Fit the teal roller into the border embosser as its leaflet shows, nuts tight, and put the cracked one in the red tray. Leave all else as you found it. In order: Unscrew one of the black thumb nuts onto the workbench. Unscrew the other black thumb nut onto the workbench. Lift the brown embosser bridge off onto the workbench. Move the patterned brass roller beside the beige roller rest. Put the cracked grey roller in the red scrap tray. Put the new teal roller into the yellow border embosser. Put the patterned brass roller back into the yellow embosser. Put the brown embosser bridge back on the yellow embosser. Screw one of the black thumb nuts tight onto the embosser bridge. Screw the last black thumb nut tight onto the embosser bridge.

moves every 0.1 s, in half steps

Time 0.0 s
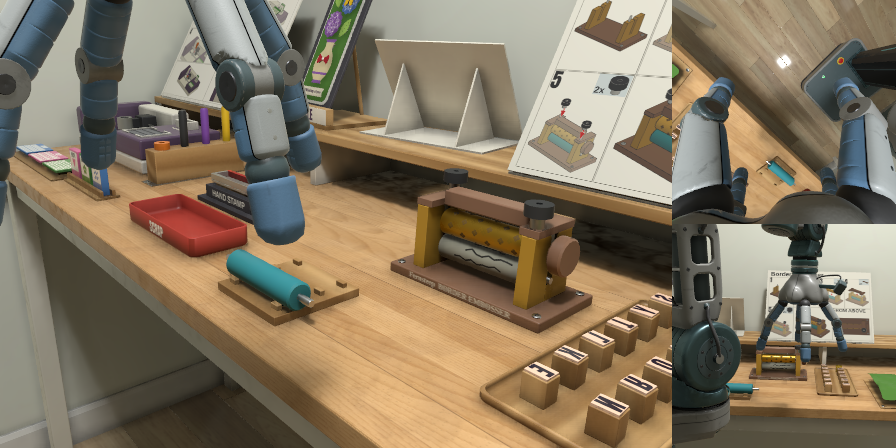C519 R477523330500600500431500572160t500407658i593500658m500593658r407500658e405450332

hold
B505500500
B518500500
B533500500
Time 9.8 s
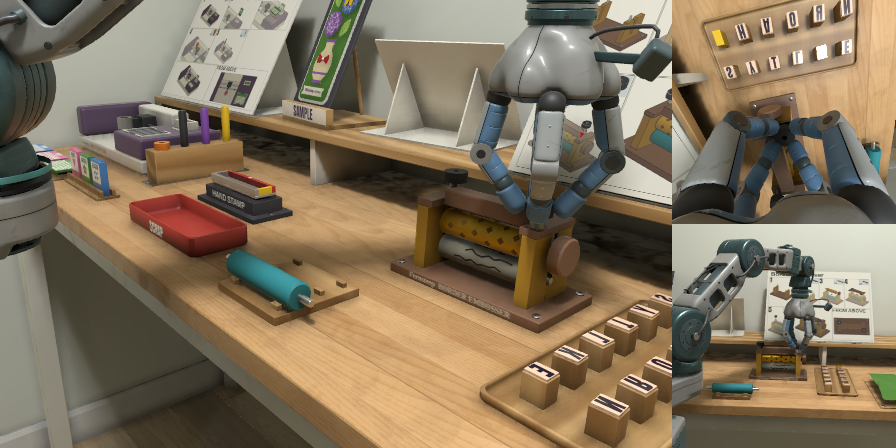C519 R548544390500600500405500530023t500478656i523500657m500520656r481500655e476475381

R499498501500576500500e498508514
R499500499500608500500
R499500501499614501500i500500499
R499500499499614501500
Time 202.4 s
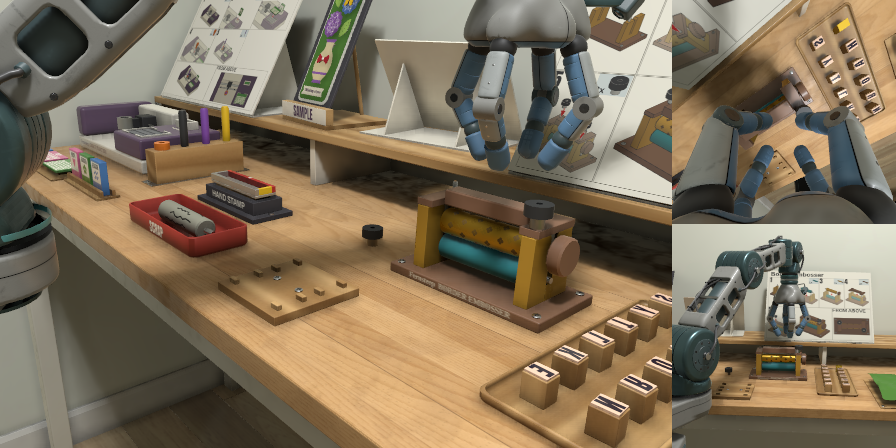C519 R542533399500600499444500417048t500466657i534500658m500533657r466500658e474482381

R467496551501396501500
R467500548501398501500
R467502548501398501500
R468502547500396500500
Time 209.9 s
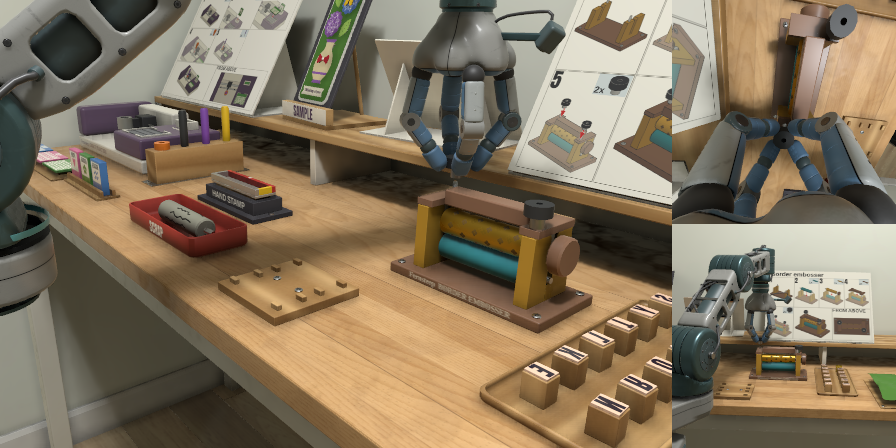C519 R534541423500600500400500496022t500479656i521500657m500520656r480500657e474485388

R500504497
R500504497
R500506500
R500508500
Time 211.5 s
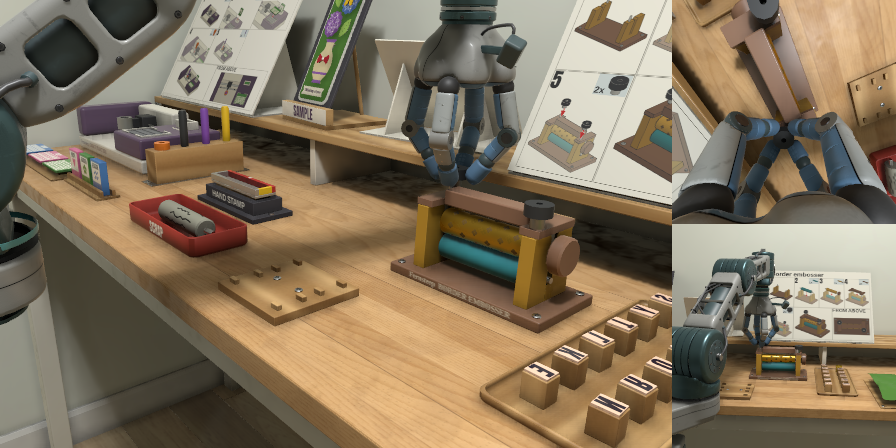C519 R534544423499600500413500549022t500479656i521500657m500520656r480500657e475487385

R500500500500614500500i478498488r522498487
R500500500500614500500i478498488m501482491r522498487
R500500500499612499500i478498488m501482491r522498487
R500500500497612500500i478498488m501483491r522498487
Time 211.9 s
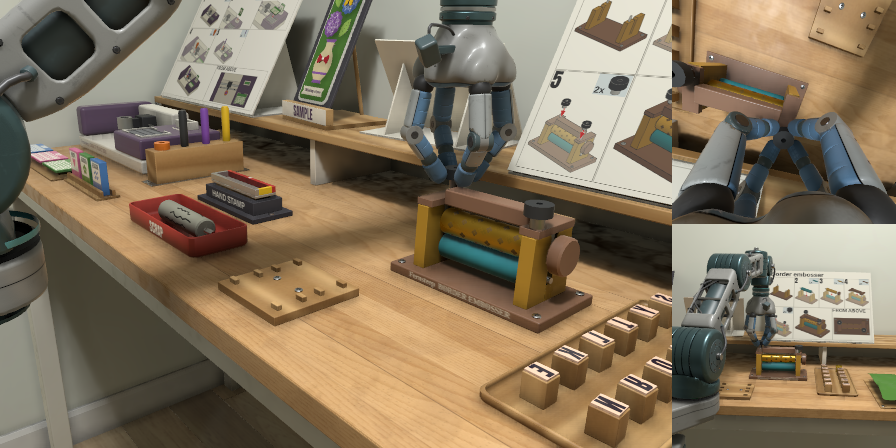C519 R534544423500600500489500599022t500479657i520500657m500520656r480500657e471484387

R500500500500612500500i478498488m501483491r522498487e498492509
R500500500500612500500i478498488r522498488
R500500500500612500500t500512494i478498488m501483491r522498488
R500500500500612500500i478498488m501483491r522498488
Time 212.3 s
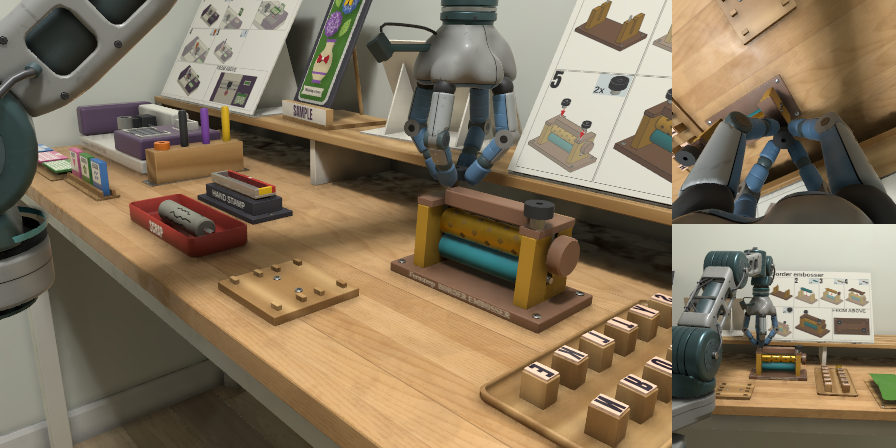C519 R534544423500600500558500581022t500479657i521500657m500520656r480500657e471483389

R500500500500612500500i478498488m501483491r522498488
R500500500500612500500i478498487m501483491r522498487
R500500500500612500500i478498487m501483491r522498487
R500500500500614500500i478498488m501483491r522498488
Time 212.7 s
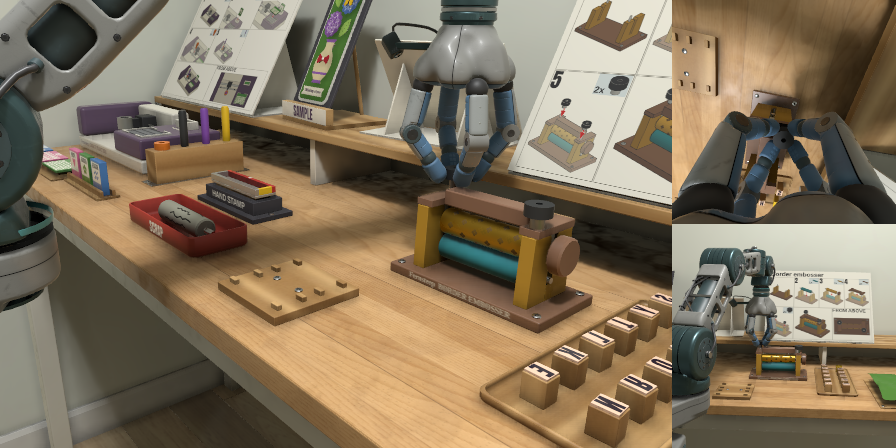C519 R534544422500600500600500501022t500479656i521500657m500520656r480500657e469481391

R499500501500614500500i478498488m501483491r522498488
R499500501500612500500i478498488m501483491r522498488
R499500501500612500500i478498488m501483491r522498488
R499500501500612500500i478498488m501483491r522498488
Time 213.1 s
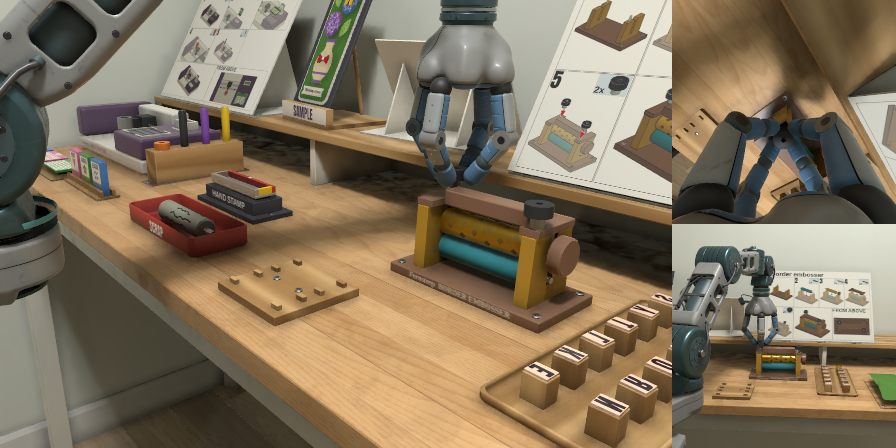C519 R534544422500600500568500426022t500479656i520500657m500520656r480500657e468480394

R499500501500612500500i478498488r522498488e497498506
R499500501500612500500i478498488r522498488
R500500503500612500500i478498488r522498488
R500500503500612500500i478498488r522498488
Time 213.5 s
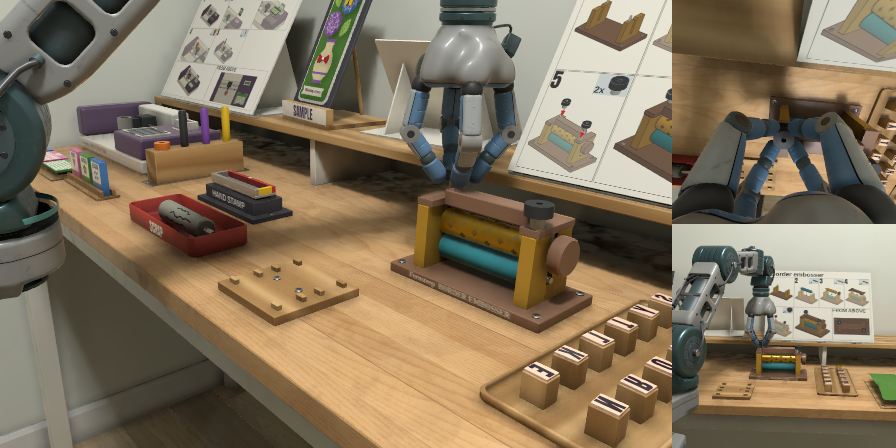C519 R534544422500600500491500400022t500479656i520500657m500520656r480500657e467480395

R501500501500612500500i478498488r522498488
R501500501500608500500t500508496i484498492m501488494r516498492
R501500501499588499500t500502499i495499498m500496499r505499498
R501500501499552499500t500499500i501500500m500501500r499500500
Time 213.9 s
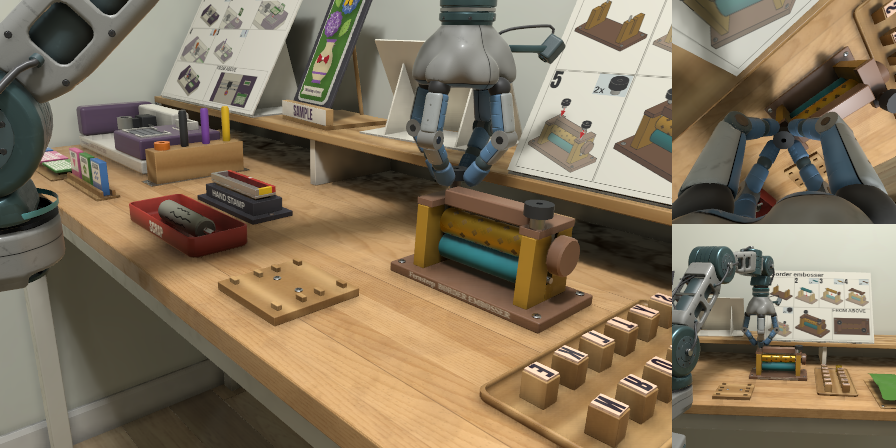C519 R534544422500600500429500430024t500478656i521500657m500521657r479500657e466480398

R501500501500482500500t500497500i503500500m500503500r497500500
R501500501500418500500t500496500i504500500m500504500r496500500
R500500500500390500500t500497500
R500500500500388500500t500499500
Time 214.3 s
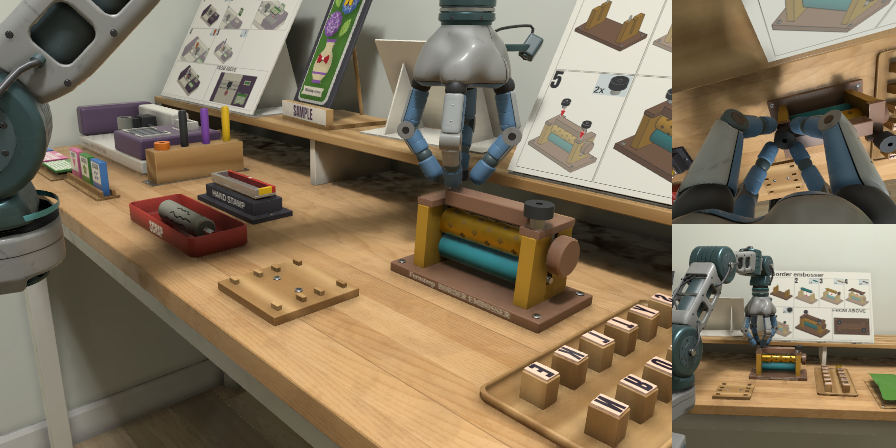C519 R534544423500600499478500402031t500474657i525500657m500525657r475500657e466480397

R500500500500388500500m500501500r498500500
R500500500501386501500t500499500i501500500m500501500
R500500500501386501500i501500500m500502500e509502478
R501500499500388500500
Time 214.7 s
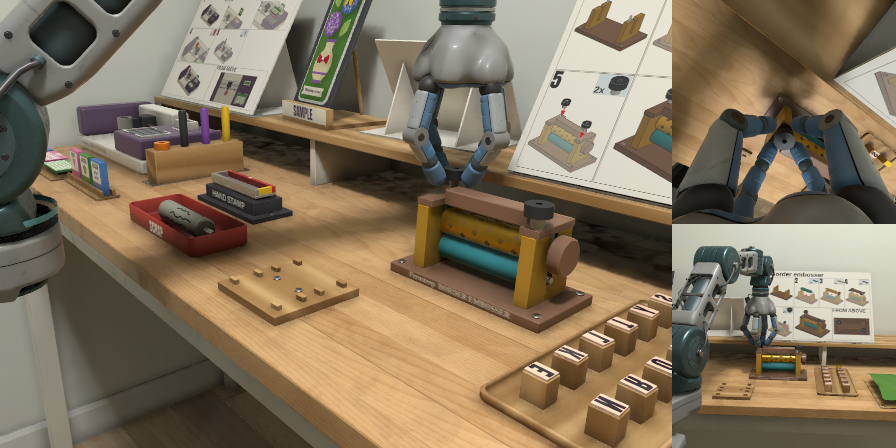C519 R534544423500600500558500418033t500473657i526500657m500526656r474500657e468480395

R501500499500388500500
R500500500500388500500i501500500r499500500
R500500500501388501500t500499501m500501501
R503500497501388501500
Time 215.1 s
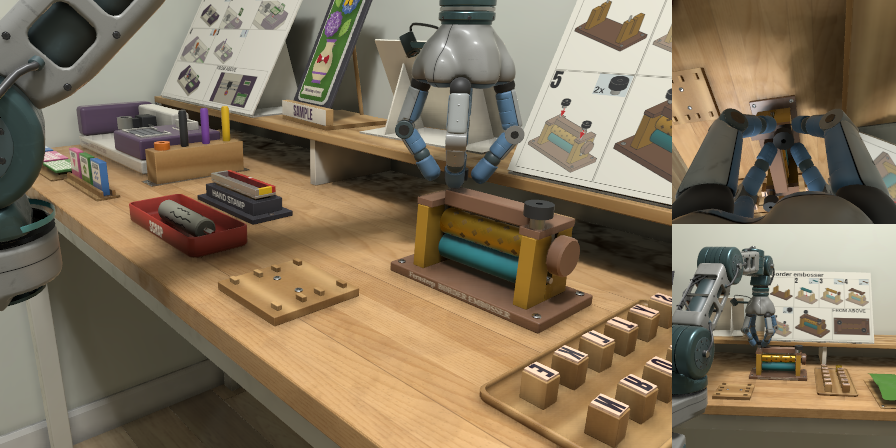C519 R534544422500600500599500488035t500473657i527500657m500527657r473500657e468480392

R501500499500386500500
R499500501500386500500r499500501
R500500500500388500500
R500502500500388500500
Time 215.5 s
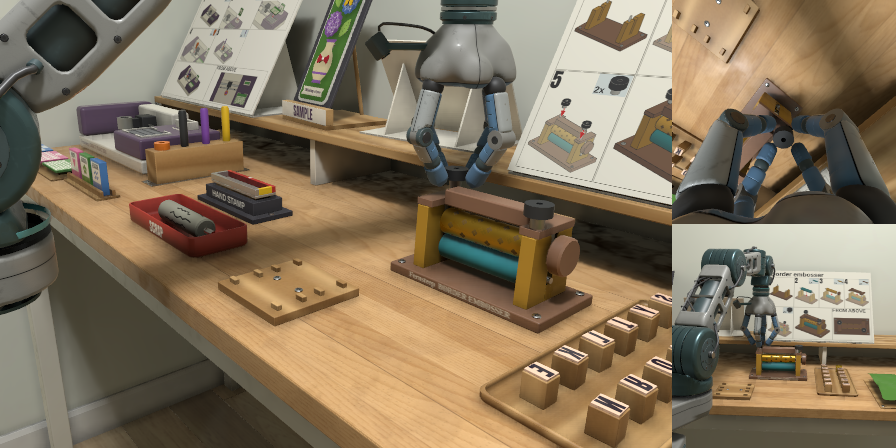C519 R534544422500600500576500566036t500472658i527500657m500527657r472500658e470481390

R500502500500388500500r499500500e508512486
R500500500500388500500i501500500
R504500496500388500500
R501502496500388500500e509514490
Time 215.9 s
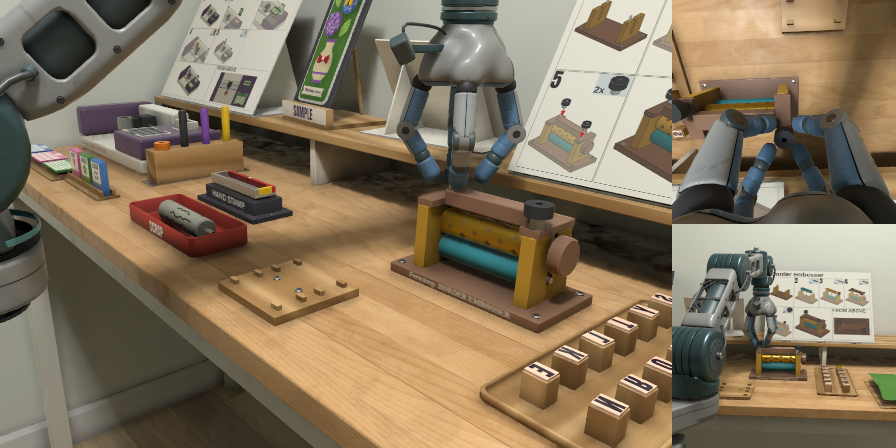C519 R534544422500600500502500600036t500473657i528500657m500527657r472500658e472484387

R499500501500386500500t500499500
R499500501500386500500
R501502499500388500500
R499502499500388500500
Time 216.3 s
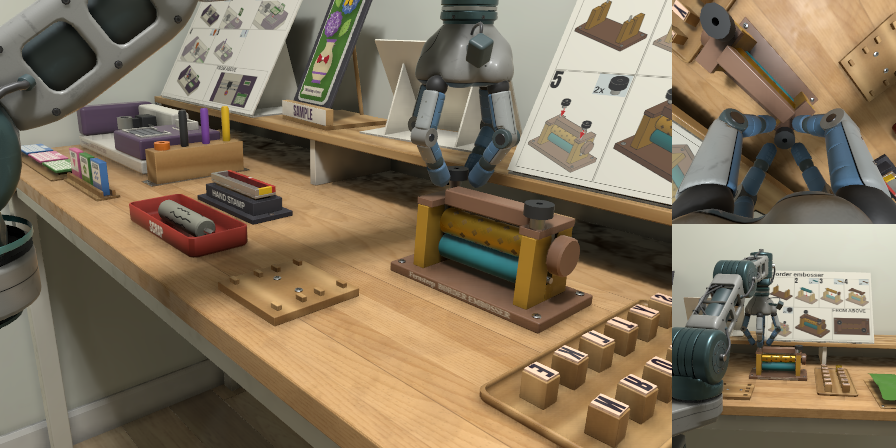C519 R534544422500600499427500568036t500472657i528500657m500527657r472500658e474488385

R499502501500388500500m500501500
R500500500501394501500t500505500i496500500m500495500r505500500
R500500500501414501500
R499500501500440500500t500505500i496500500m500495500r505500500
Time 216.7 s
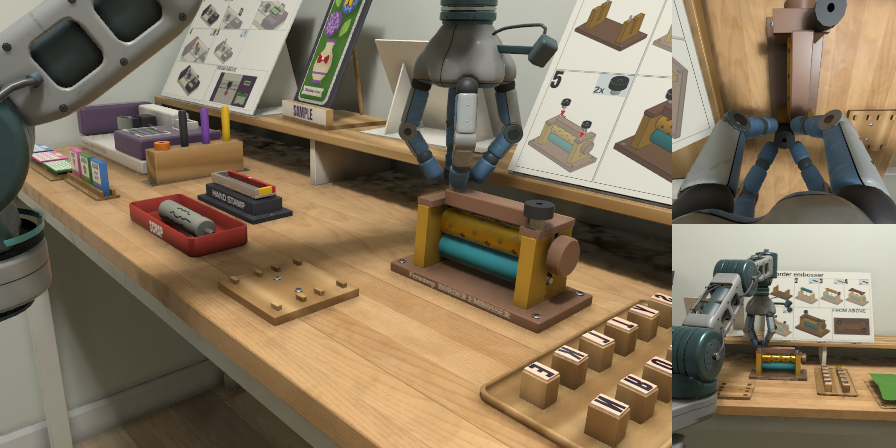C519 R534544423500600500400500504029t500476657i525500657m500524658r476500658e476488386

R500500500500470500500t500505500i496500500m500495500r505500500
Ri496500500r504500500
R500500500500500500500t500501500i498500500m500499500r501500500
Rt500505497i492500496m500490495r509500496
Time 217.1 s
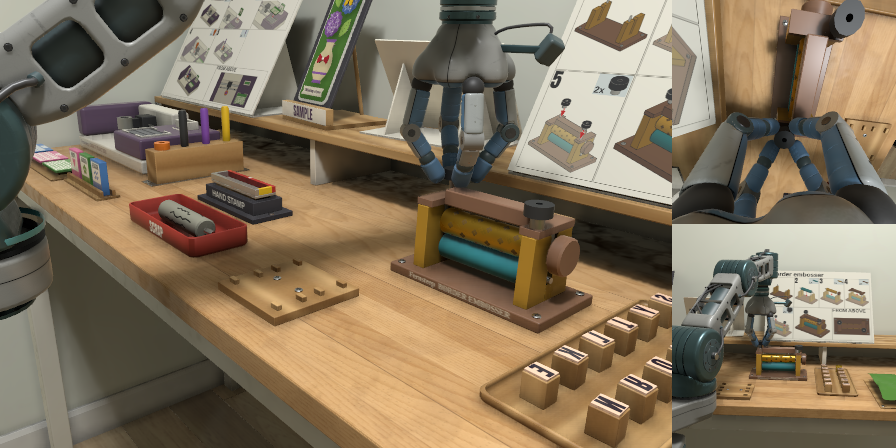C519 R534544422500600500400500496025t500478658i523500658m500522658r478500658e476488386

Rt500511494i484500492m500482491r517500491
R500500500500512500500t500513493i481500490m500479488r520500489
R500500500500552500500t500513493i480500490m500478488r520500489
R500498500500590500500r520500489
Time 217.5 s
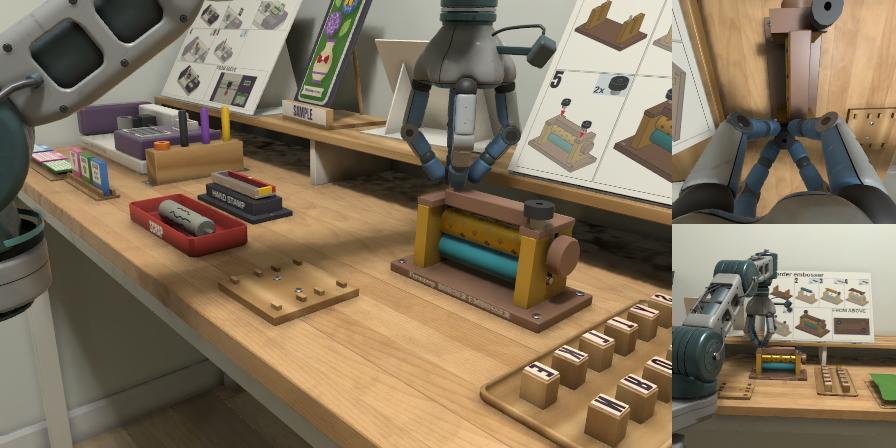C519 R534544422500600499402500521021t500480656i520500656m500521657r480500657e476488386

R500498500500610500500i481500490
R500498500500612500500
R500498500500612500500
R499498501499612499500
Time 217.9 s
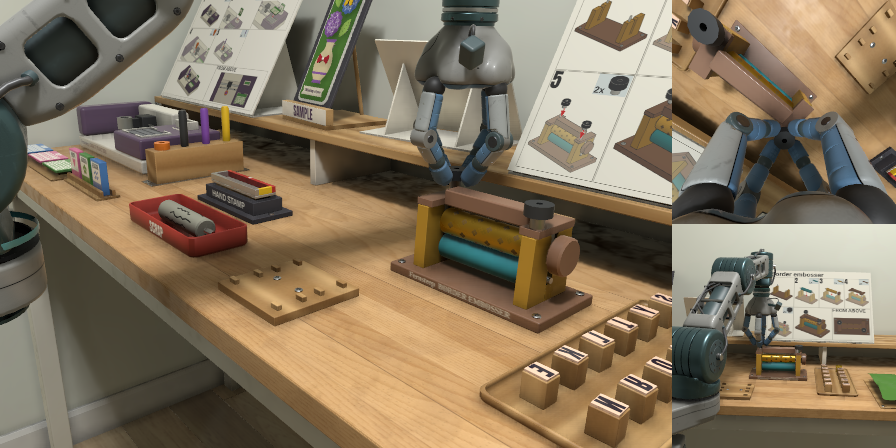C519 R534544422499600500450499586021t500480656i521500656m500520657r480500657e474487386

R499498501499612499500e483490509
R500498500500612500500
R499498501500612500500
R499498501500612500500
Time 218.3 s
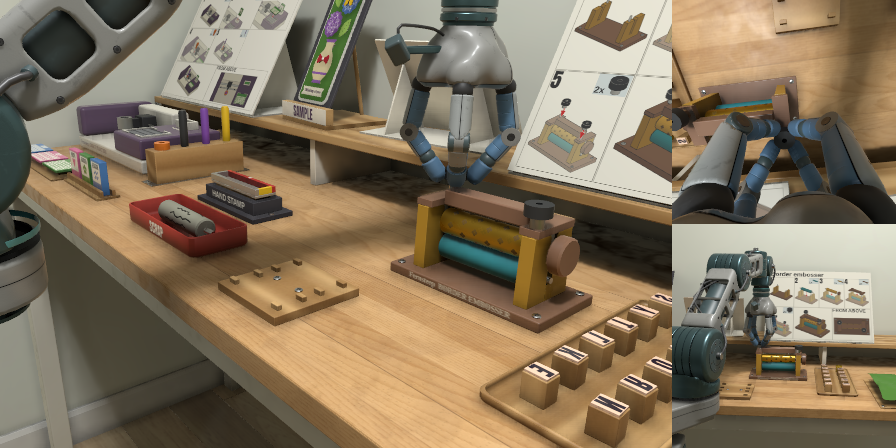C519 R534544422500600500530500595021t500480656i521500656m500520657r480500656e471484387

R499498501500612500500
R499498501500612500500
R499498501500612500500
R501498501500612500500
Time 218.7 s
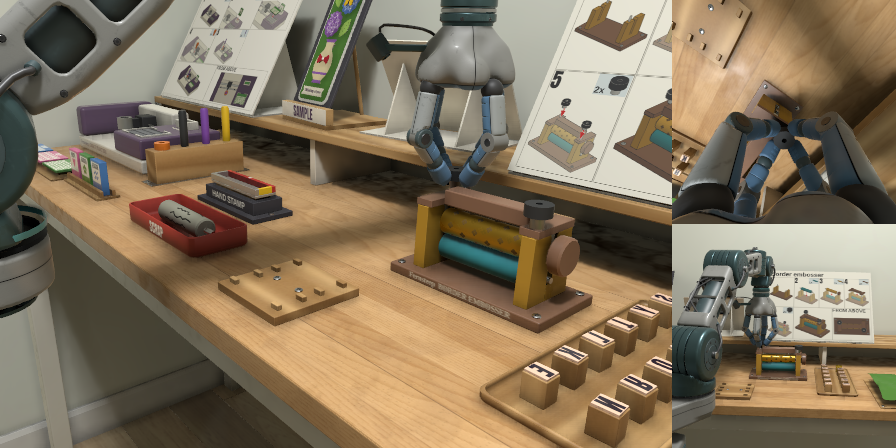C519 R534544422500600500591500542021t500479656i521500656m500519656r481500656e470482389

R500498500500612500500
R497498500500614500500m500482490r519500490
R499500501500614500500
R499500501500614500500
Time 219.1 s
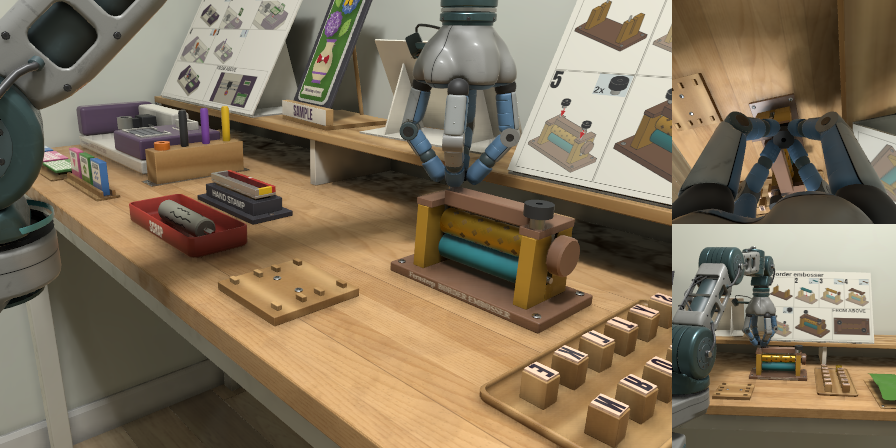C519 R534544422500600500592500460021t500479656i521500656m500519656r481500656e469480391

R499500501500612500500
R500500503500612500500
R500498503501612499500
R500498503501612499500
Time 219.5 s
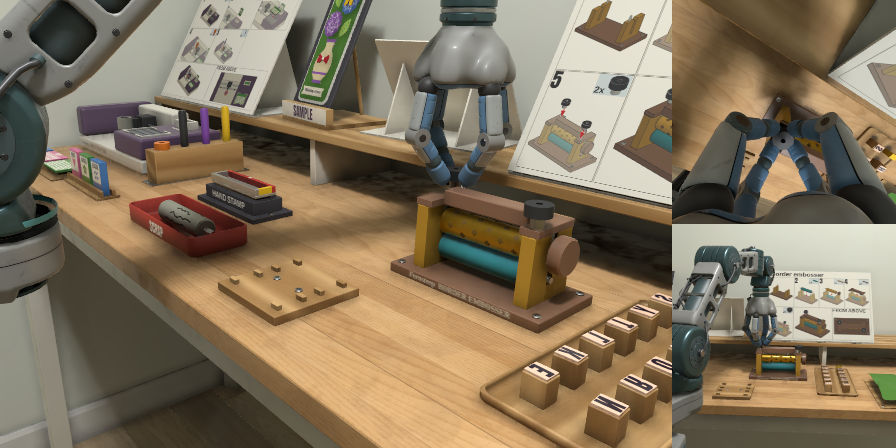C519 R534544422501600500533500405021t500480656i518500656m500519656r479500657e468480394

R497498500500614500500
R499500501500614500500i484499491m500481490r522499488
R499500501500614500500
R499500501500608500500t500510496i488499494m500486493r515499492
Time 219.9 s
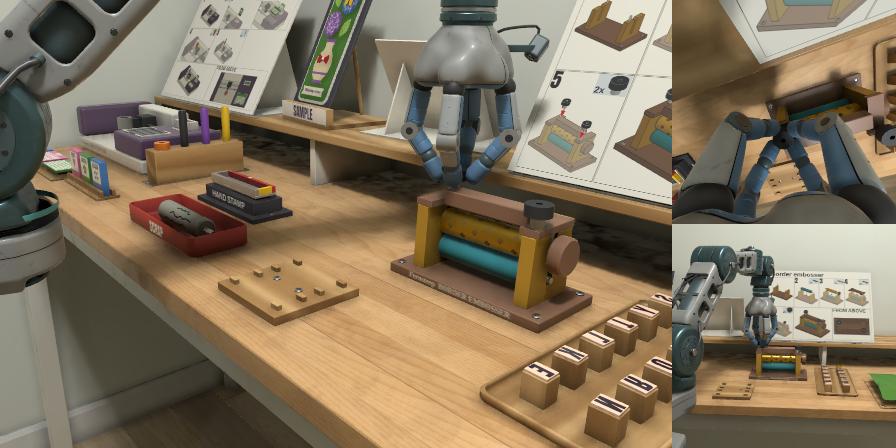C519 R534544422500600500451500413021t500479656i519500656m500519656r479500657e467480397

R500500503500586500500t500503499i496500498m500496498r504500498
R500500503501550499500t500499500i501500500m500501500r499500500
R500498503501482499500t500496500i503500500m500503500r496500500
R500500503500420500500t500496500i504500500m500504500r496500500
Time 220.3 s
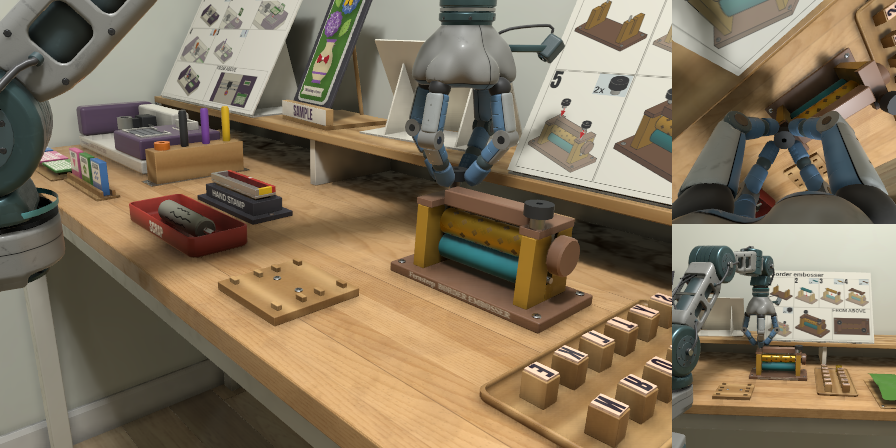C519 R534544423500600500440500420027t500477656i522500656m500523657r477500657e466480398

R500500500500390500500
R501500499500386500500
R503500497500386500500e508502480
R500500500500386500500
